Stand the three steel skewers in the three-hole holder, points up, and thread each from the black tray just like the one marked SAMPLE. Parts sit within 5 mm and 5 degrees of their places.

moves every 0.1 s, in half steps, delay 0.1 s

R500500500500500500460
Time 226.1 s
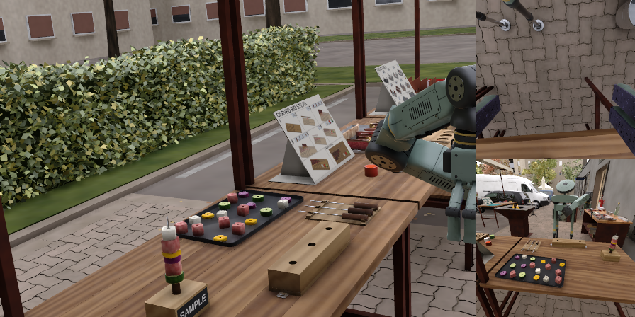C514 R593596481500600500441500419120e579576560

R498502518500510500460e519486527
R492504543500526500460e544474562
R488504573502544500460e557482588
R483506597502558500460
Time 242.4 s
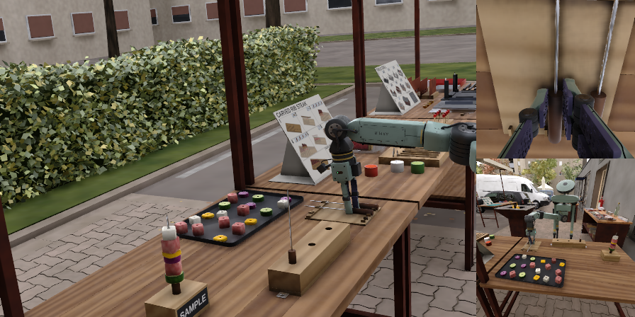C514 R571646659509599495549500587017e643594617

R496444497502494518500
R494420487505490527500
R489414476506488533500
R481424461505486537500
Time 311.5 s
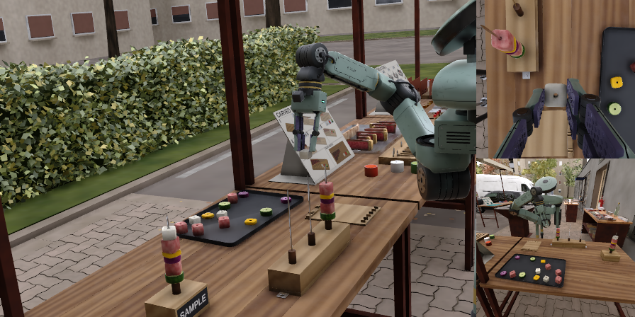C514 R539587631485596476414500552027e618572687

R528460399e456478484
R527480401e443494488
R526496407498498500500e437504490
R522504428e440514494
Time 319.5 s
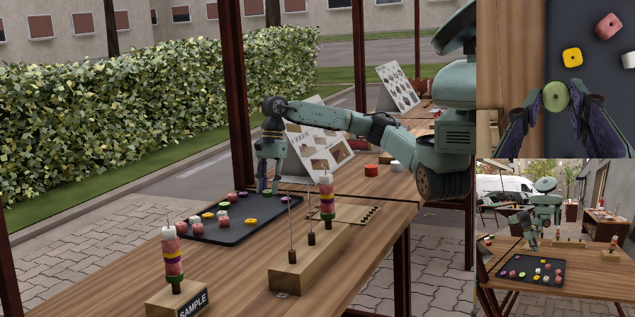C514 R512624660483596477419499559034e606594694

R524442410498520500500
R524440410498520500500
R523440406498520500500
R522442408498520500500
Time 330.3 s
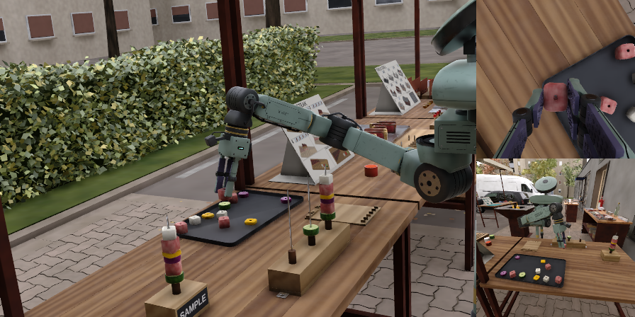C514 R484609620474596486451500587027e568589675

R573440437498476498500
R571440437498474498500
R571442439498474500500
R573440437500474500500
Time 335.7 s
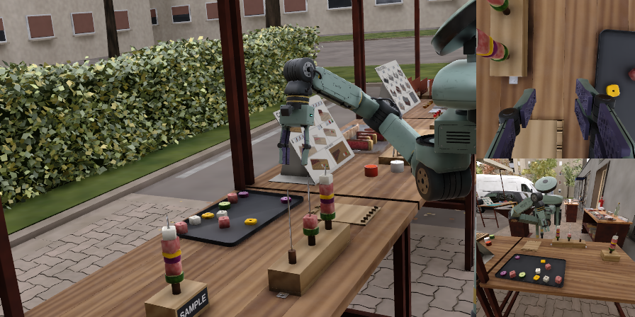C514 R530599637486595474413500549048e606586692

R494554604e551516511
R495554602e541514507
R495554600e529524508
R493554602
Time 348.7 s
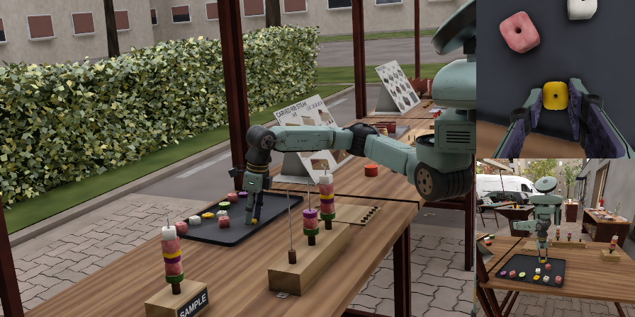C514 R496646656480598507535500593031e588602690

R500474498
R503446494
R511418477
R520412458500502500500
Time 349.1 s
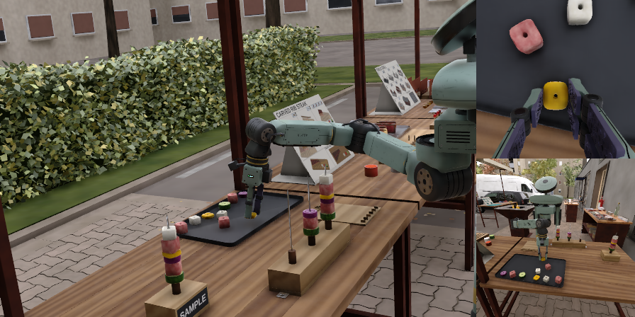C514 R497638655480598507536500593030e588600689

R528414437502504500500
R534426426500506498500
R537432420500506498500e483458480
R539432418
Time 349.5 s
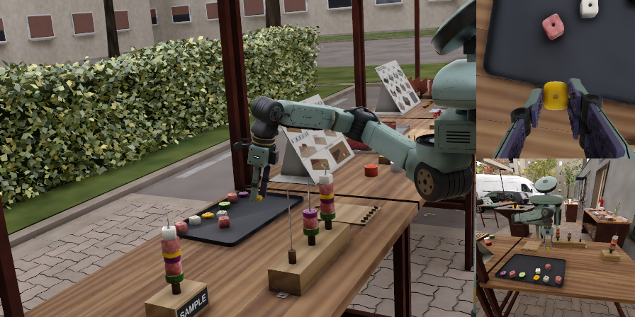C514 R504620640480598508539500592030e585587685

R539434418500504500500
R539434416498506500500
R537436418498506498500
R537434416498506498500
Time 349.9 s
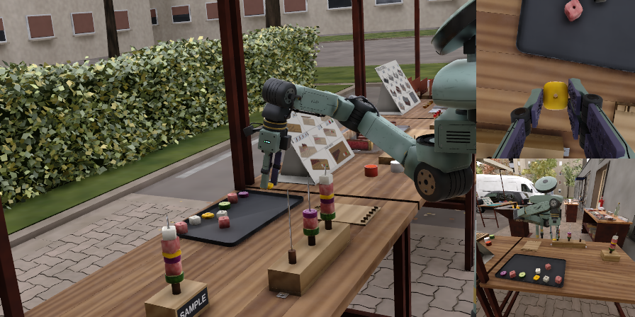C514 R511608625480598509542500591030e583580681

R537434418500506498500
R537432418500506500500
R539432416
R539438416498504500500e483450447
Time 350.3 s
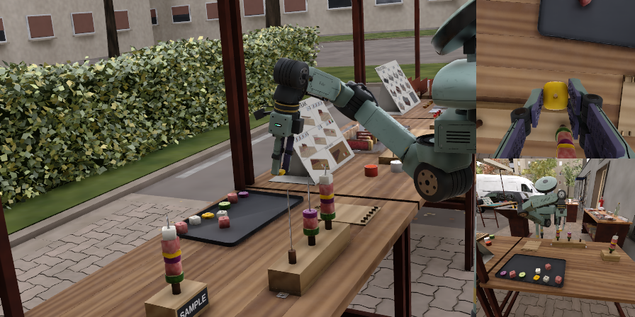C514 R520592606481598510546500589030e578565670

R542448411498506500500e477456445
R543462407500506498500e463472443
R543480407500504500500e453488443
R539496416500504500500e450500449
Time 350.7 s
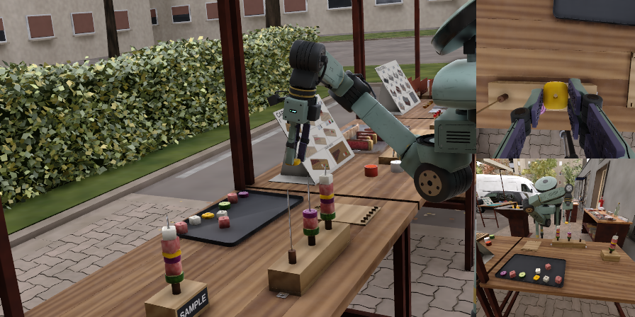C514 R528584587481598511549500587030e572558658

R531504433498504500500e461502459
R520506456e473502472
R511506477e486502486
hold
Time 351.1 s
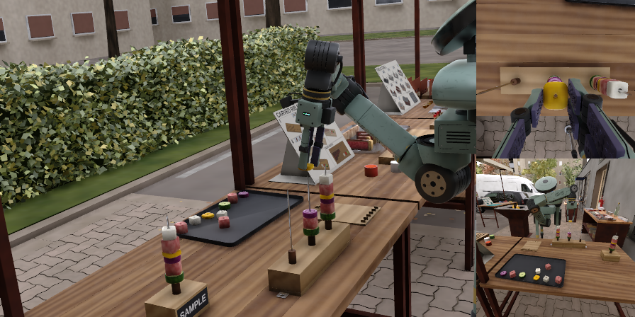C514 R533585577482598511550500586030e566558651

hold
hold
R500510502500500500504
R500522502
R500528502
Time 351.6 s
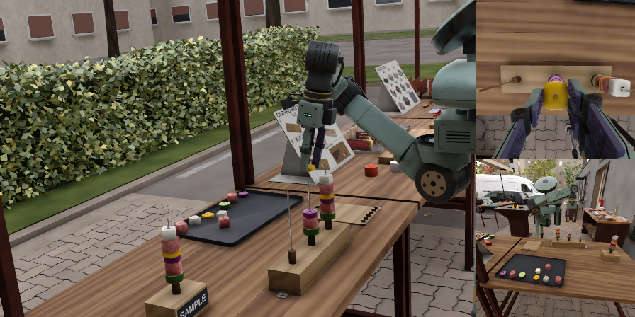C514 R533586577482598510550500586030e566559652

R500534500
R500550500
R500568500
R498578500e486534516
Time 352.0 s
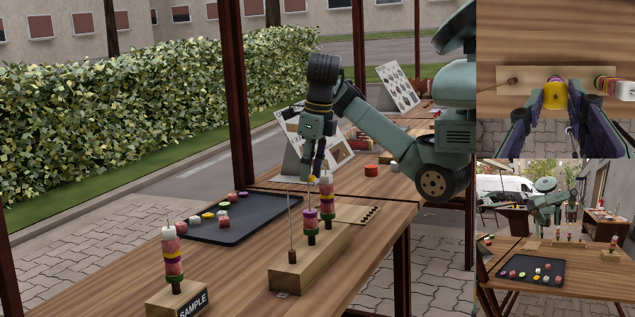C514 R533595577482598510550500586031e565563655

R500574500e486534514
R500562500
R500540500500500500516
R500522500
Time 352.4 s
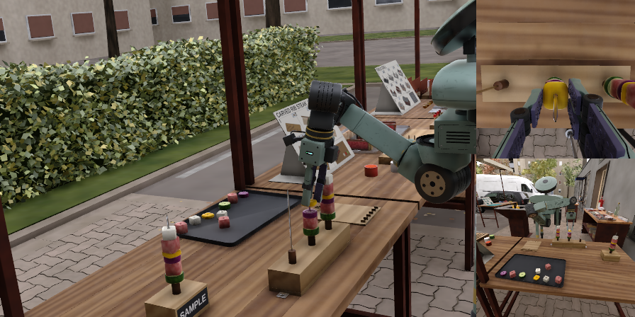C514 R533609577482598511550500586031e562568657

hold
hold
hold
hold
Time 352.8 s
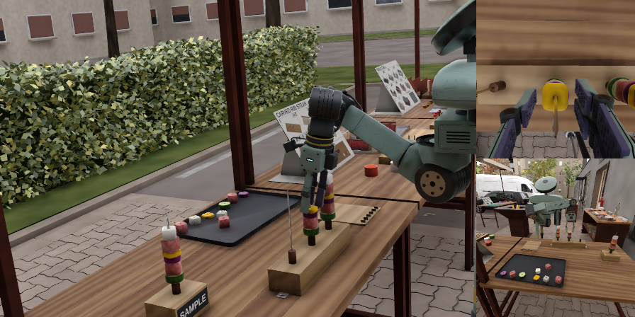C514 R533611577482598511550500586047e562568657

R500472500
R500442500
R500412500
R497402504500500500497e511468481
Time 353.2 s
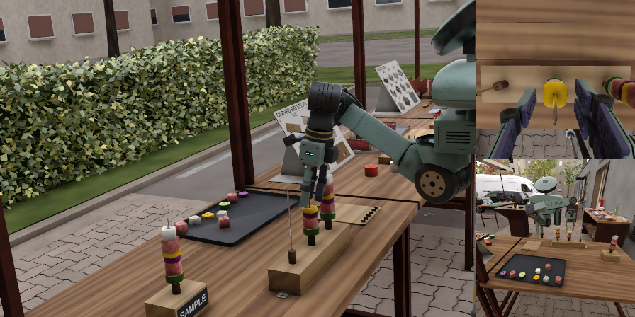C514 R533603577482598510550500586047e564564656

R480422526500494500500e508488499
R461456553502488502500e507514521
R446502574502484502500
R441532581502482502500
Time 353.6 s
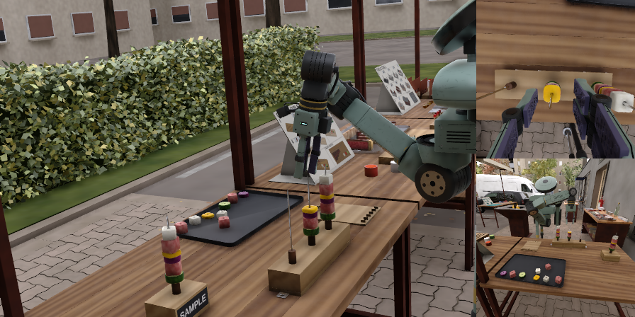C514 R528590584480598510545500589044e566566659

R439550583502482502500
R439552583501482504500e525546556
R441552583501482504500e535534553
R443548581501482504500e530538546
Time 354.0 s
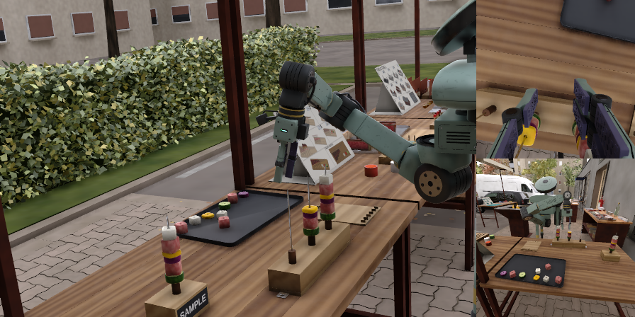C514 R515599601478597507533501594044e570576670

R441550581501480504500e521548541
R439552581500480502500e526536536
R439550583499482504500e532522532
R438550585501482504500e527526528
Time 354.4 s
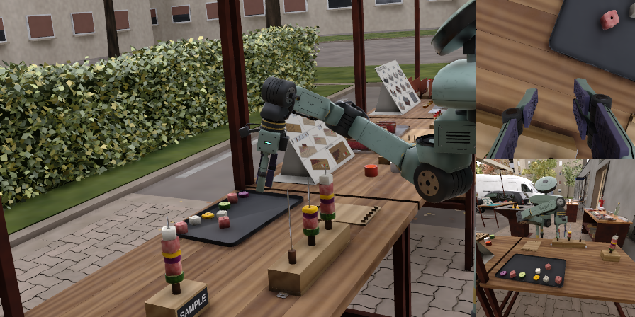C514 R503610618476597504520501598044e575583678

R439550583501482504500
R439552583501482504500
R439550581501482504500
R441550581501480504500
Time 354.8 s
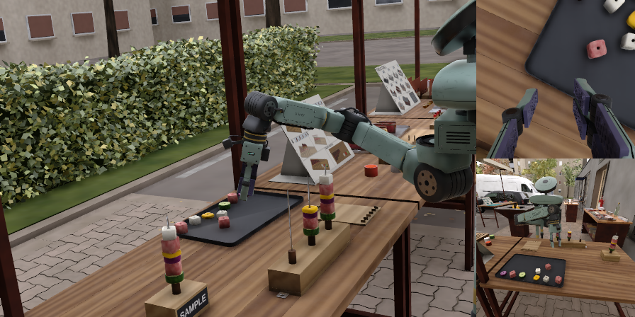C514 R492619633474596502509501600044e577589681

R441548579501482504500
R446544574501484504500
R461532553501488504500
R473522537500492502500
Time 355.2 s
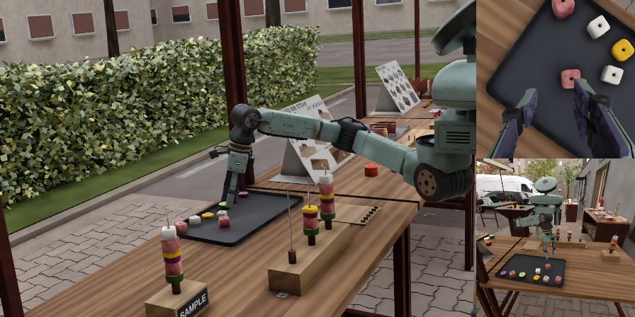C514 R480629649472596499496500600044e577597683

R485510518500496502500
hold
hold
hold
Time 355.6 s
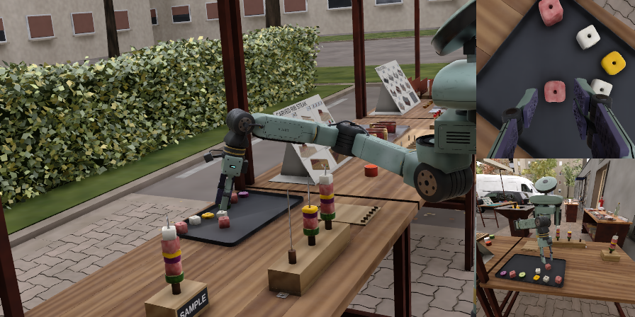C514 R476632654471596497492501600044e576599683

R500518498
R500536498500498500500
R500550500500496500500
R500548500500496500500
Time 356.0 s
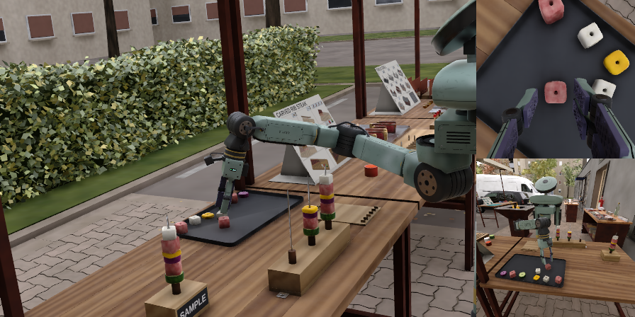C514 R477636653471596497491500600044e577602684

R500540500
R500528498500498500500
R500514500
hold
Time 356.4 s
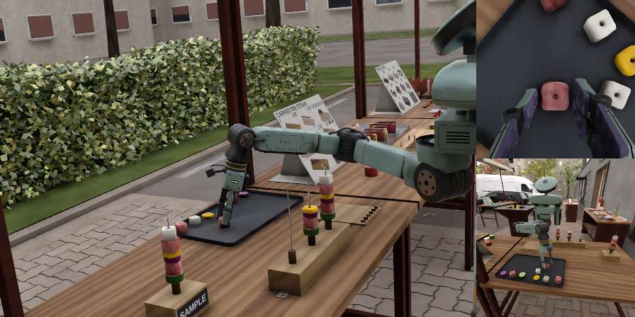C514 R477644653471596497489500599044e577606685

R500500500
R500500500500500500460
R500500500500500500460
R500500500500500500460
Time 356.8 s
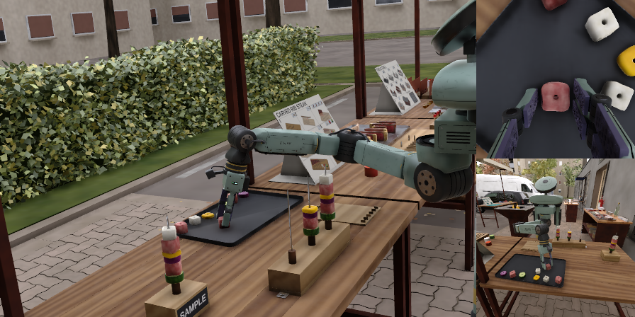C514 R477644654471596497489500599042e577606685

R500500500500500500462
hold
hold
hold
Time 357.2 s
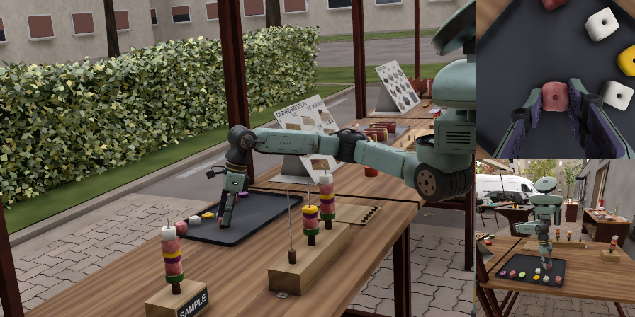C514 R477644654471596497489500599030e577606685

hold
hold
hold
hold
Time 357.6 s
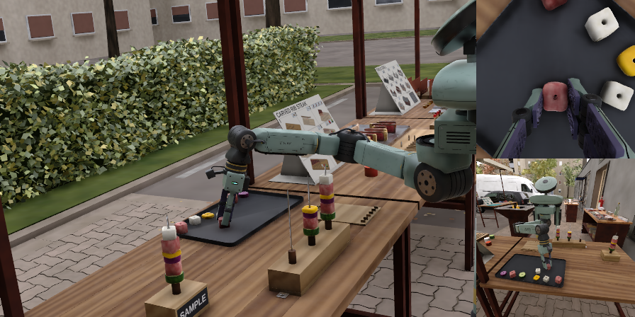C514 R477644654471596497489500599028e577606685

R502472498500498500500
R505442493
R517416476500492500500e497464494
R530410458502484500500e499462494
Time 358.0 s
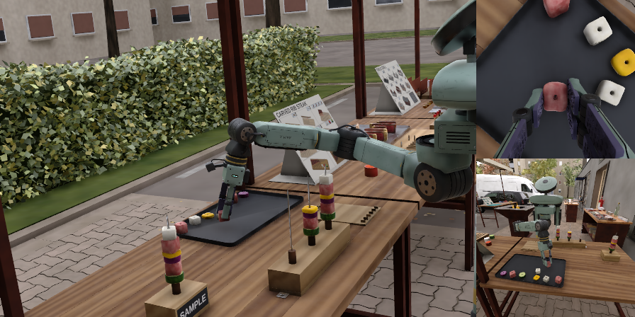C514 R478634652471596496487500599027e577601684

R544416439500476500500
R554426428500474498500
R559432421500472498500
R559434421500470498500
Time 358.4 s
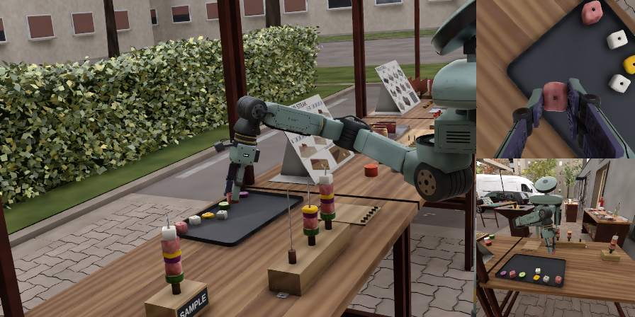C514 R488618638472596492470499595027e579594684

R559434419498470500500
R559436421498470500500
R557436423498470498500
R559434421500470498500
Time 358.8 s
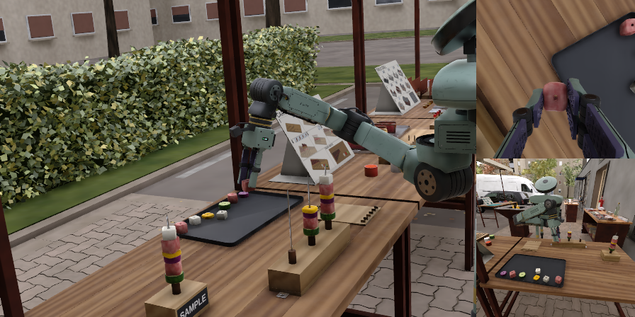C514 R500605622474596486450500587027e578587682

R559434421500472498500e483470478
R559434421498470500500
R559436421498470500500
R559438419500470498500
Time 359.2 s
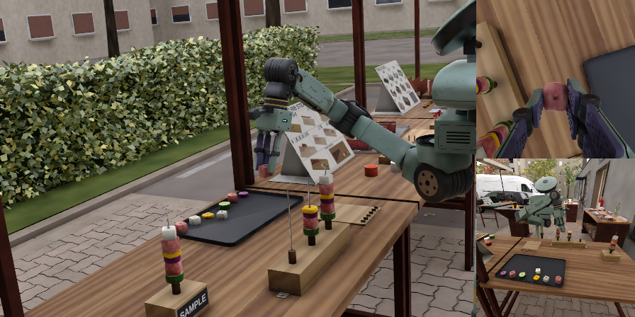C514 R513591606478596481433500575027e575581677

R564446416500470498500
R564458412498470498500
R564480416498472500500
R561494417498474500500
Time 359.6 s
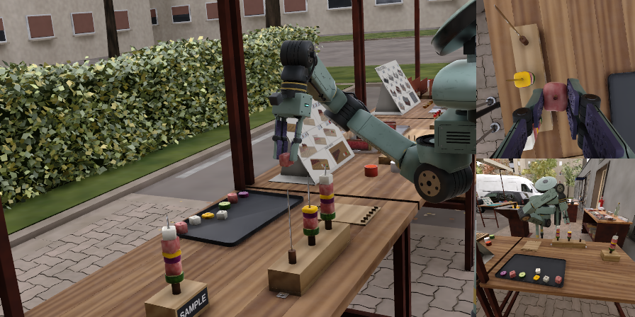C514 R526582588482596477419500559027e571574670

R549504438500480500500
R532506458500488498500
R515504478498494498500
R503502492
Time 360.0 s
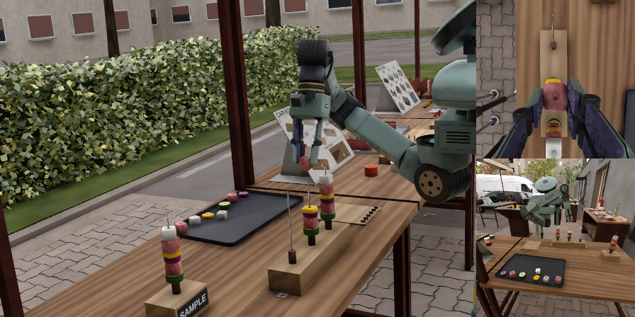C514 R533583578485596475414500551027e568572666

hold
hold
R500512502500500500506e496510503
R500522502e495516507
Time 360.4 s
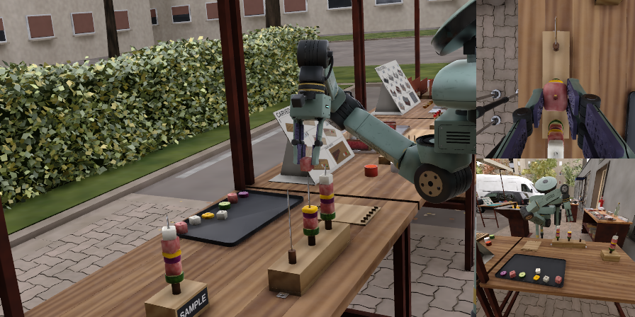C514 R533583578486596475414500550027e568573666

R500526500e497516508
R502528500e499516508
R502544500500500502504
R500560500
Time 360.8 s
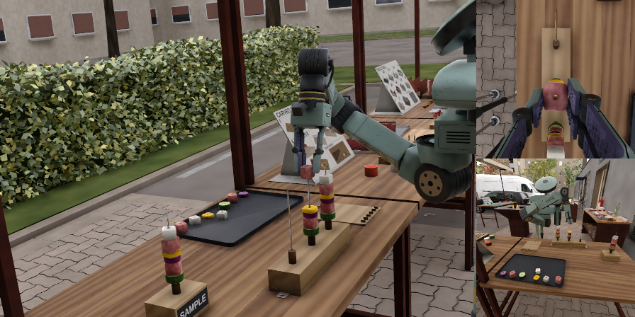C514 R534591578485596475414500550028e567577668

R500570500500500500500
R500568500
R500556500
R500538502500500500517
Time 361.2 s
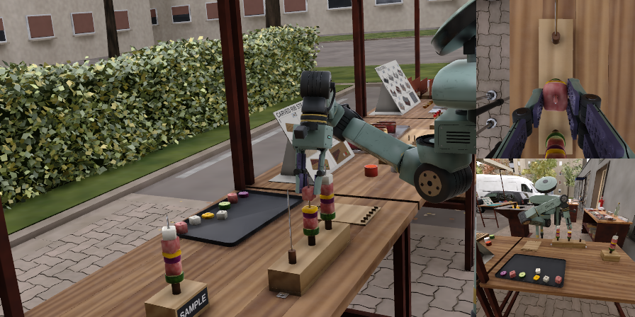C514 R533603578485596475414500550028e567583671

R500518500
R500506500
hold
hold
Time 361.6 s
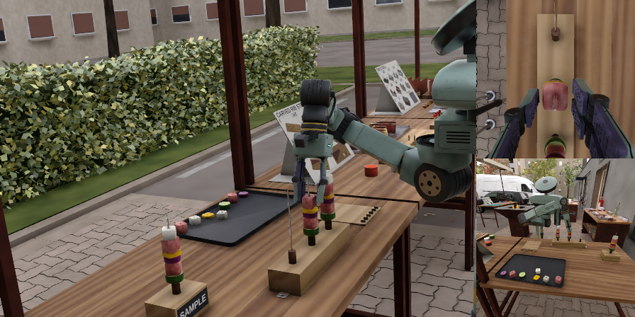C514 R533607578485596475414500550044e567585673

hold
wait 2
R500472500
R500442500
R497412504500502500500
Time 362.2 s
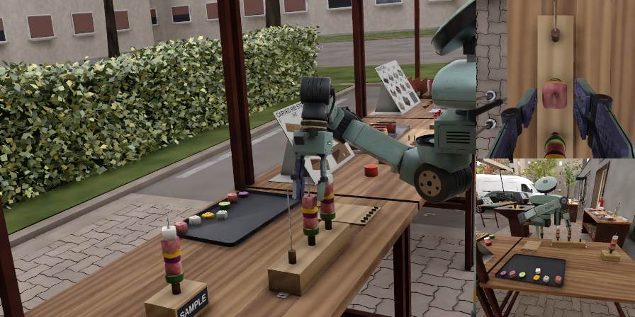C514 R533603579485596475414500550045e567584672

R492402513500504500496e503454478
R474418541500514500500
R455448569500524500500
R442480589500530500500
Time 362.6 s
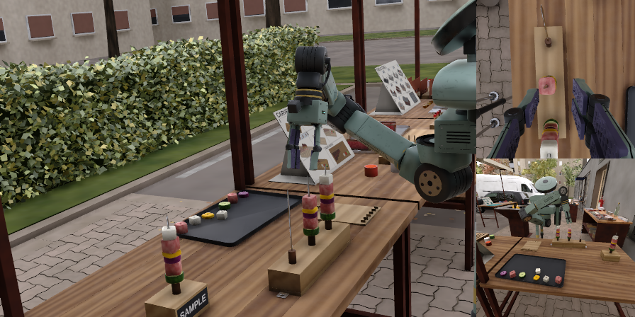C514 R530586584484596476417500556041e569576669

R439500595500532500500
R439516595500534500500
R438528599502536500500
R441542593502536500500
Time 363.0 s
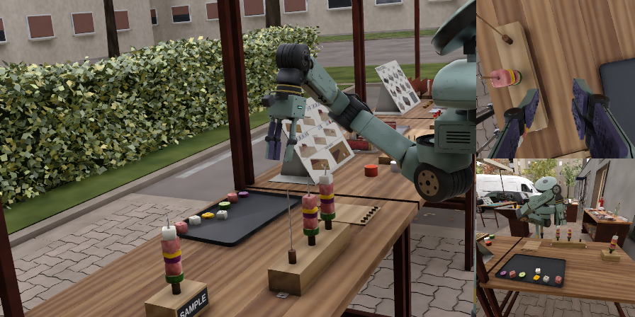C514 R516587606478596480435501576041e577578677

R444550589502538500500e523530527
R446556586500538502500
R446560586500538502500
R447560584502538500500
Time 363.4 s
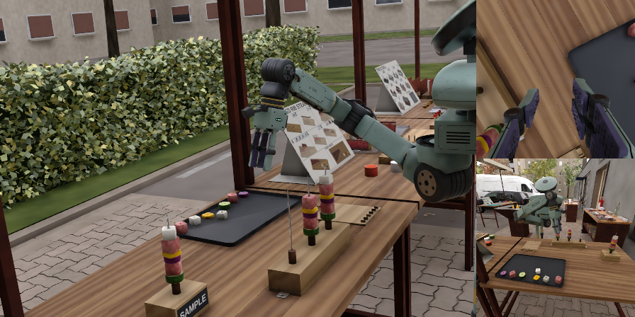C514 R504598624474596487457501590041e581584682

R447560582502538500500
R447560582502536502500
R446562586502538502500
R447560584500538500500
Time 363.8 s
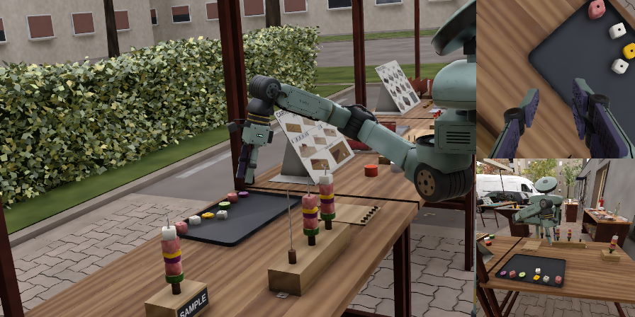C514 R495609639472596494479500598041e583587684

R447560584500538500500
R447560584502536502500
R446562586502538502500e486528500
R449558580502536502500e480528497
